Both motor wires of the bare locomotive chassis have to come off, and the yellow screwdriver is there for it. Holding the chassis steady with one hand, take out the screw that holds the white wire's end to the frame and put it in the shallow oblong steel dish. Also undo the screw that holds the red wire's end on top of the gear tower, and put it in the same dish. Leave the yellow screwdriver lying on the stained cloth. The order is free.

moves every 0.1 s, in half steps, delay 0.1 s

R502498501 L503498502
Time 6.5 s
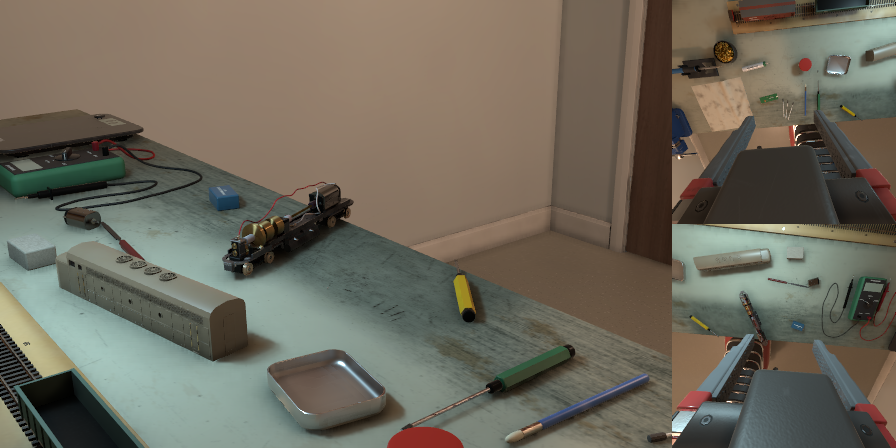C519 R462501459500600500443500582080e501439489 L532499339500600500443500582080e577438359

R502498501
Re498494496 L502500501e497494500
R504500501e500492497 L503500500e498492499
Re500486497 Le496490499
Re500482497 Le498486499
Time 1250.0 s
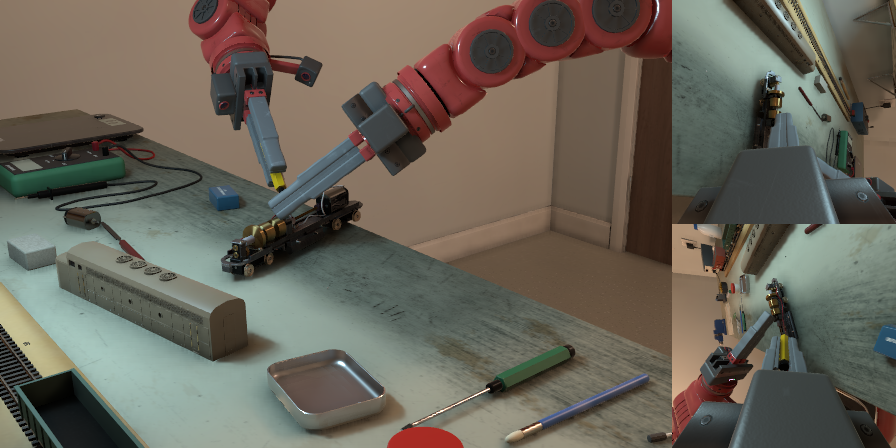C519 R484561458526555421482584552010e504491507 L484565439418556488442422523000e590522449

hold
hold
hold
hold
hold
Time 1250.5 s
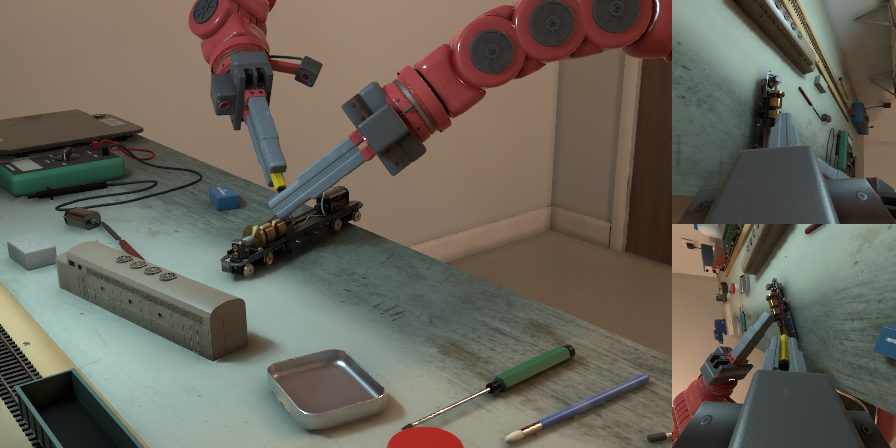C519 R484561457526555421482584552010e504491507 L484565439418556488442422523000e590522449

hold
hold
hold
hold
R505496494
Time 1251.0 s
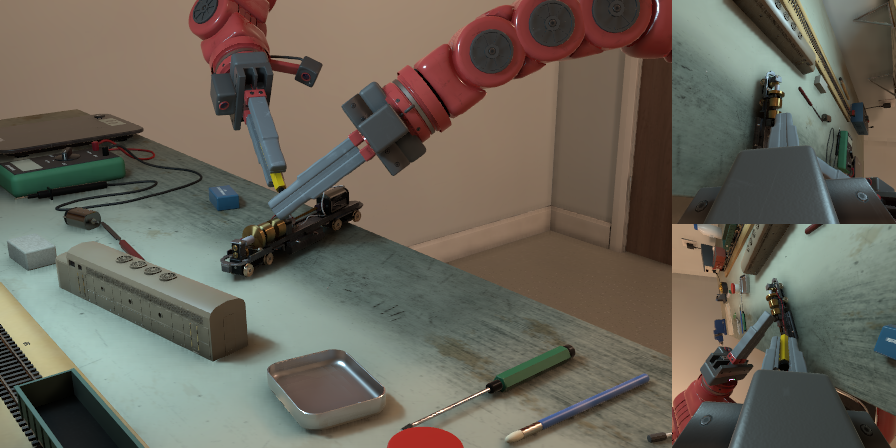C519 R484561457526555421482584552010e504491507 L484565439418556488442422523000e590522449

R504498495
R502500497
R501500498
R502500501
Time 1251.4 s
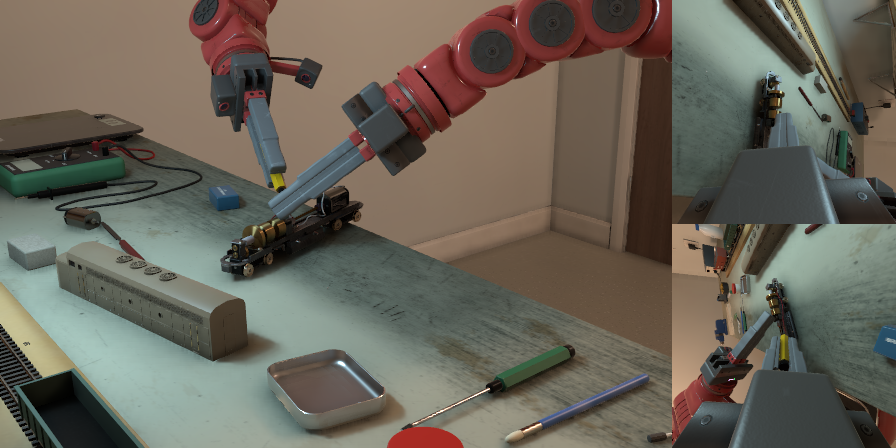C519 R484561458526554420483584551010e504493509 L484565439418556488442422523000e590522449

R500498503
R499496504
hold
R501496506
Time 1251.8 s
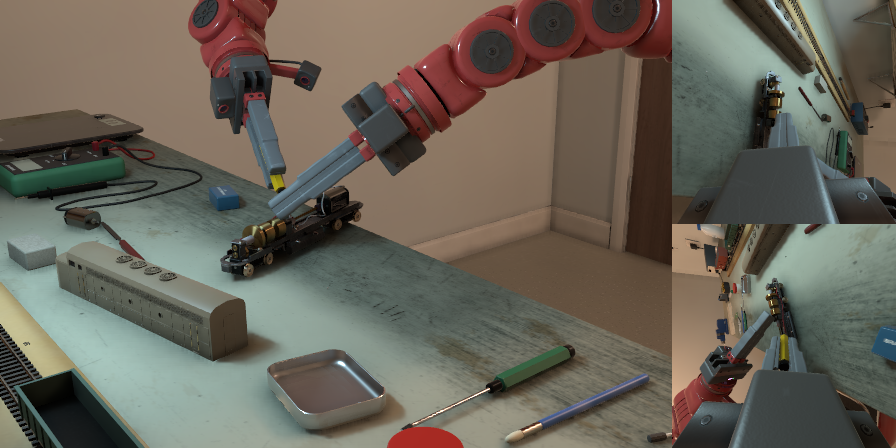C519 R484562458526553420482585550010e504494510 L484565439418556488442422523000e590522449

hold
R502496501
hold
hold
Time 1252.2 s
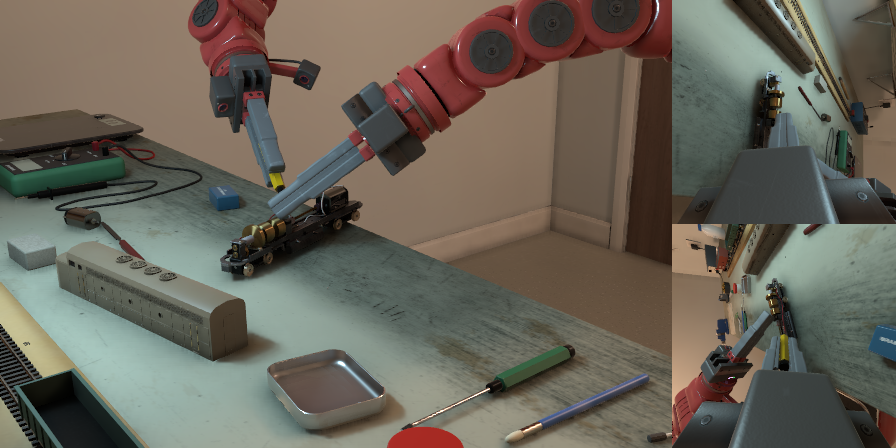C519 R484561459526553419483585550010e504494510 L484565440418556488442422523000e590522449

hold
R498490509
R495482519e489486514
R490468535e479462524
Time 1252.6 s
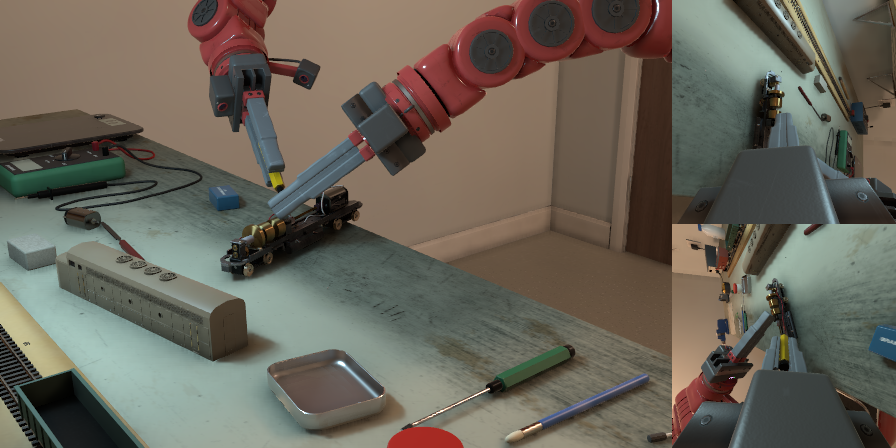C519 R483561459526553419483585550010e504493511 L484565440418556488442422523000e590522449

R487456546e466442534
R485448549e461430540
R487446549e461428546
R489450540e472440539
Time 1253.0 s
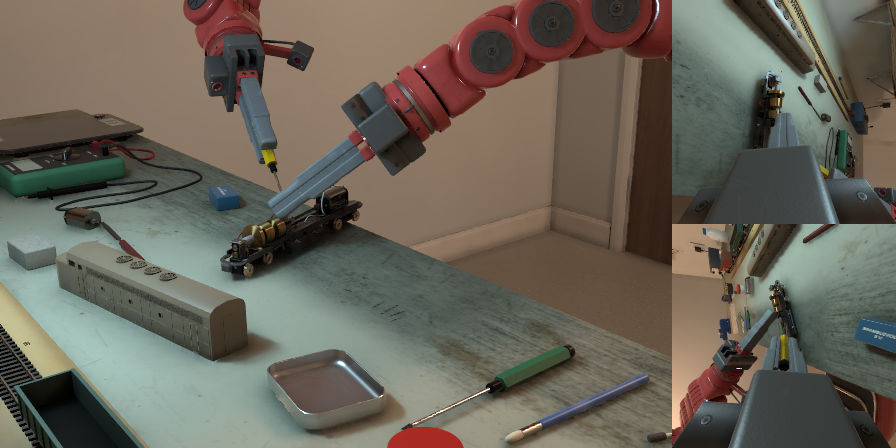C519 R481556465526553419483585550010e500486515 L484565440418556488443422523000e590522449

R495460529e481454531
R499476517e490476520
hold
hold
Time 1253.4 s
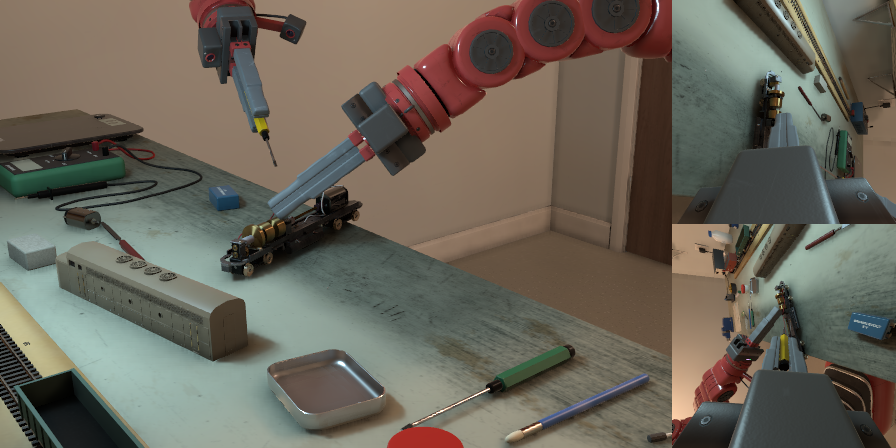C519 R479549471526553419482585550010e495477520 L484565440418556488443422523000e590522449

hold
hold
R506512489498502499500
R511528483494504498500
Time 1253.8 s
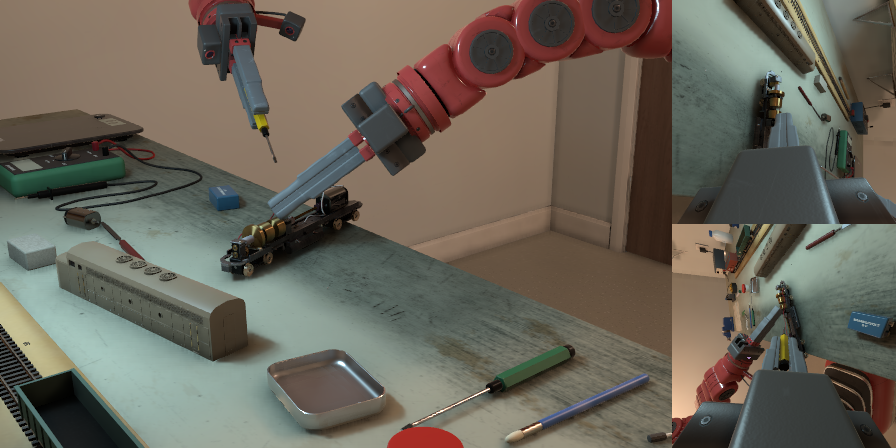C519 R479549471526553419483585550010e495476521 L484565440418556488442422523000e590522449

R514540478492506497500
R514544476491506498500
R514544476493506499500
R514542476493506499500
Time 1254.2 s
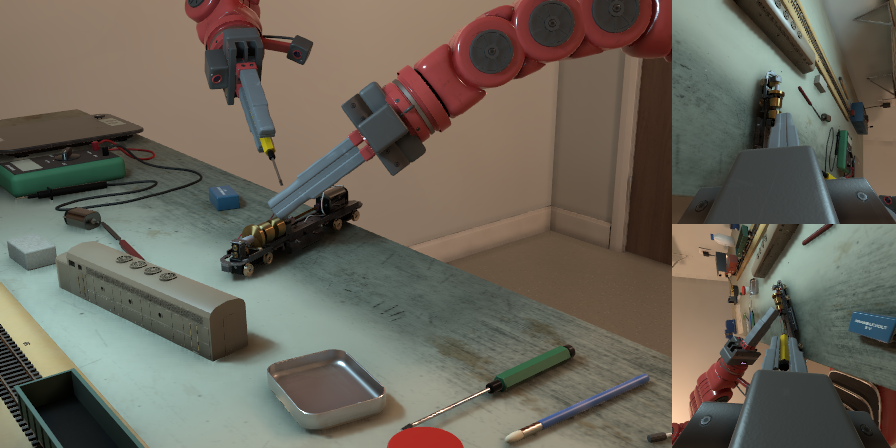C519 R481555468525550417485587547010e498485521 L484565440418556488442422523000e590522449

R515532471
R512522471
R511512470
R510510475
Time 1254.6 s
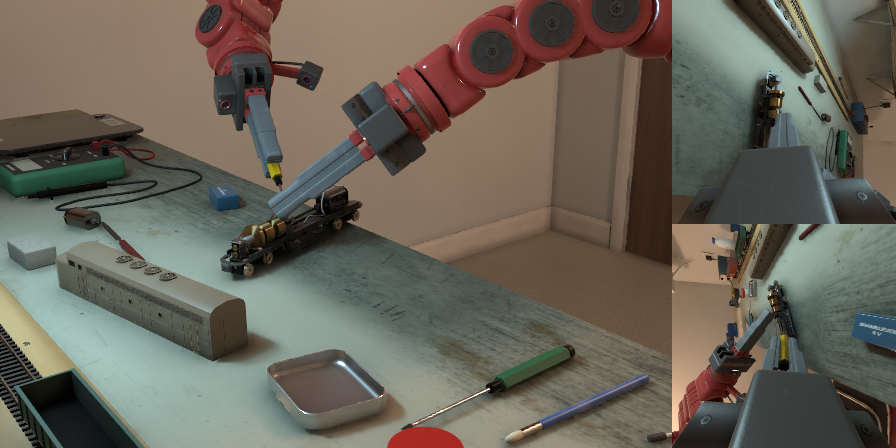C519 R483561463524547415487588545010e502493520 L484565440418556488442422523000e590522449

R506506479
R505504484
R506502489
hold
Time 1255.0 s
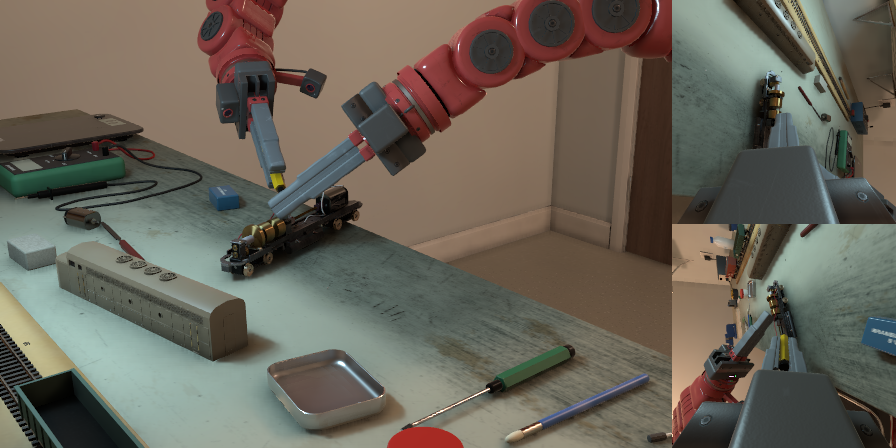C519 R484562460523547415487588545010e501493517 L484565440418556488442422523000e590522449

hold
hold
R501500498
R502500497
R502502497
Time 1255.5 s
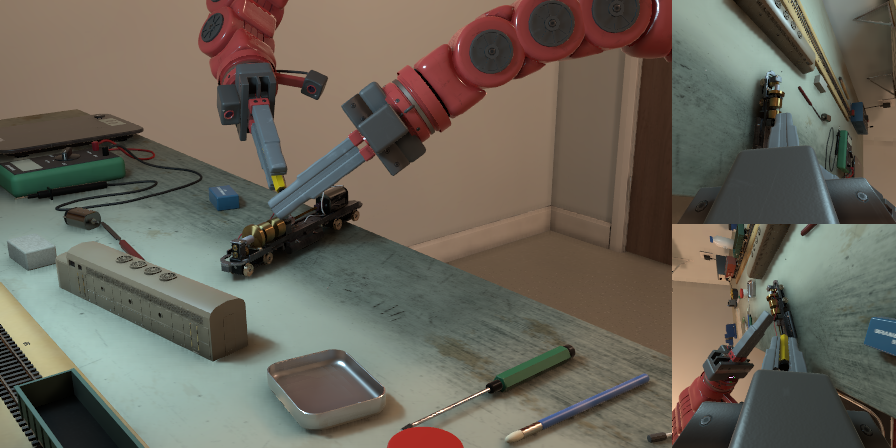C519 R484562459523547415487588545010e501493517 L484565440418556488442422523000e590522449

hold
hold
R503500500
hold
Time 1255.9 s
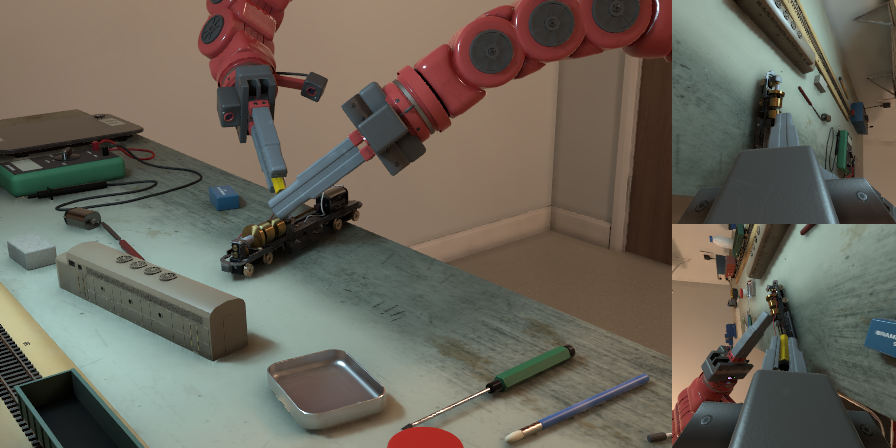C519 R484563459524547415487588545010e501494516 L484565440418556488442422523000e590522449

hold
hold
hold
hold
